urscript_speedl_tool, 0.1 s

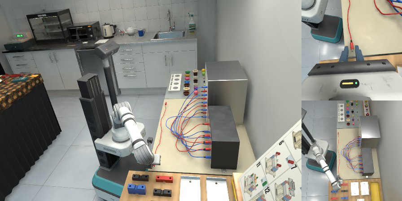R -85 867 861, 11 81 57, 98 0 -19, 21. Base. Camera 909, -5 49 87, 99 11 0

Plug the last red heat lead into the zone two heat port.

speedl(in_tool([0.011, 0.004, 0.037, 0.06, 0.01, -0.08]), a=5)
rq_move(207)
set_base([0.000, 0.000, 0.00])
